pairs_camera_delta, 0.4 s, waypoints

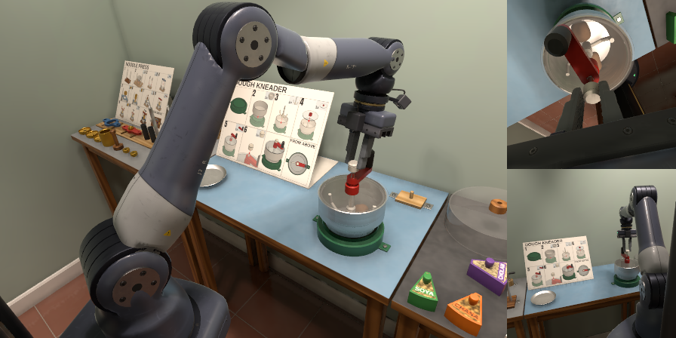R 230 -18 735, -9 91 40, 56 38 -74, 22. Base. Camera 1390, -11 -84 -53

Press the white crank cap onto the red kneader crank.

position x=+2 y=+4 z=+3 rotation rx=+0.0 ry=+0.0 rz=+0.0 grip=-22 | base forward=+0 left=+0 turn_left=+0.0
